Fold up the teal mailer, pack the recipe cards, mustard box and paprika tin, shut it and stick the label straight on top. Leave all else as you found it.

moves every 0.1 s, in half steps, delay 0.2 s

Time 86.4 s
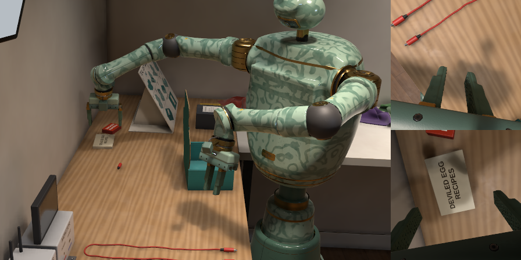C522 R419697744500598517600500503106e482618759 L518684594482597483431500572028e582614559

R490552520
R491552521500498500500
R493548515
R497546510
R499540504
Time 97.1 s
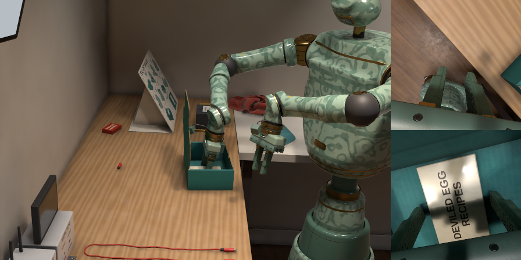C522 R518713687483598499493500600095e535633754 L556684630479597486445500583028e614614584

R509406535
R499426573500500500500
R493448608500500503500
R488464627
R486472633500502503497
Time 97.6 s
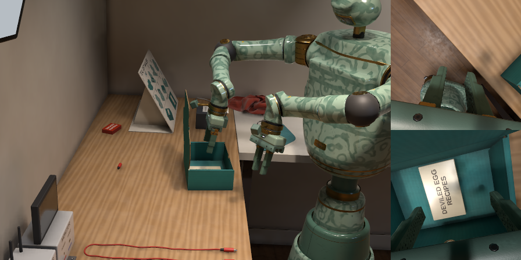C522 R519692701481598498493500600095e536621772 L556684630479597487445500583028e614614584

R485476635500502503500
R485476635502500504500
R486476636502500504500
R490478634
R495484635500502503500
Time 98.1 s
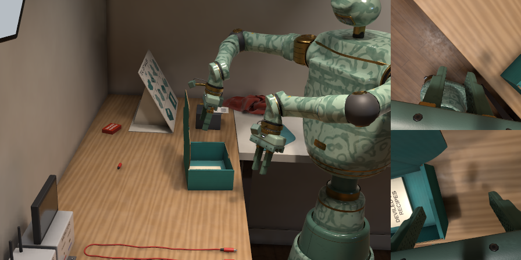C522 R515685735478598498493500600092e554617802 L557684630479597487445500583028e614614584

R500490634502502504497
R506494633
R512496635500500503500e602494554
R514498632500500503500
R515500635500502503500
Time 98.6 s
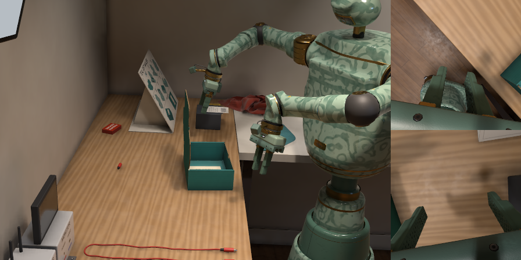C522 R515683770475597498494500600089e580614820 L557684630479597487445500583028e614614584

R514500632500502503500
R514500632502500504500e581502517
R515500631502500504497e570508511
R519502633e558508507
R524510632500500503500e550512503
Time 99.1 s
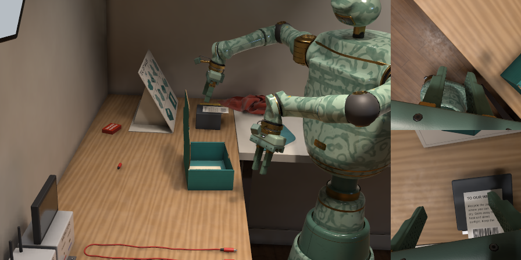C522 R519683805472596498494500600086e602614826 L557684630479597487445500583028e614614584

R529518629e547518501
R539524623502500504500e541526499
R544528620502502504500
R547532619502502504497
R547532619501500506500
